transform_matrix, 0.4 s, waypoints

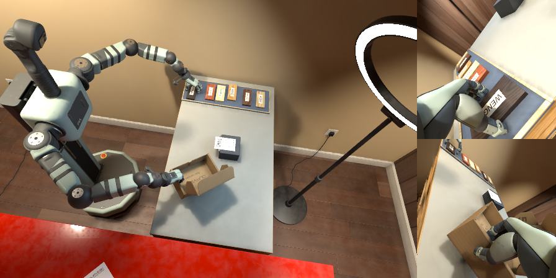R 617 -178 963, 5 5 -100, 74 67 7, 8, tips 13 25 105, 17 46 106, 4 46 105, -11 46 103. L 592 466 881, 0 0 -100, -100 4 0, 67, tips 13 1 105, 18 -79 105, 3 -79 105, -10 -79 102. Base. Camera 756 -631 2179, -1 50 -86, 99 14 7
right matrix: -0.671 0.740 0.048 0.617 0.742 0.669 0.050 -0.178 0.005 0.069 -0.998 0.963; gripper: 0.008; thumb: 0.013 0.025 0.105; index: 0.017 0.046 0.106; middle: 0.004 0.046 0.105; ring: -0.011 0.046 0.103
left matrix: -0.045 -0.999 0.000 0.592 -0.999 0.045 -0.003 0.466 0.003 0.000 -1.000 0.881; gripper: 0.067; thumb: 0.013 0.001 0.105; index: 0.018 -0.079 0.105; middle: 0.003 -0.079 0.105; ring: -0.010 -0.079 0.102
base: 0.000 0.000 0.000

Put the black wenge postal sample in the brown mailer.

right matrix: -0.392 0.897 0.203 0.571 0.920 0.384 0.080 -0.182 -0.006 0.218 -0.976 1.052; gripper: 0.036; thumb: 0.012 0.012 0.104; index: 0.017 0.063 0.105; middle: 0.004 0.061 0.105; ring: -0.011 0.064 0.102
left matrix: -0.044 -0.999 0.002 0.591 -0.999 0.044 -0.002 0.466 0.002 -0.002 -1.000 0.881; gripper: 0.038; thumb: 0.013 -0.011 0.105; index: 0.018 -0.071 0.105; middle: 0.003 -0.068 0.105; ring: -0.010 -0.068 0.102
base: 0.000 0.000 -0.001
